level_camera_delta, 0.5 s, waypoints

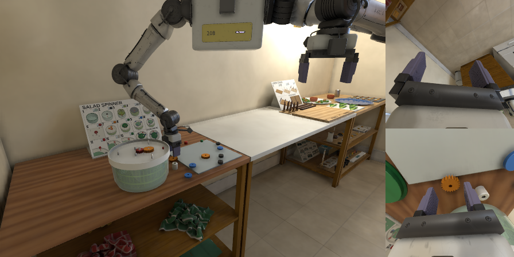R -106 445 953, 4 100 3, 60 0 -80, 57. L 347 53 560, 0 100 0, 98 0 -18, 94. Base. Camera 498, 0 32 95, 100 1 0

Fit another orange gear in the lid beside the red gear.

R499534497513499482500 L500500500 B500500500
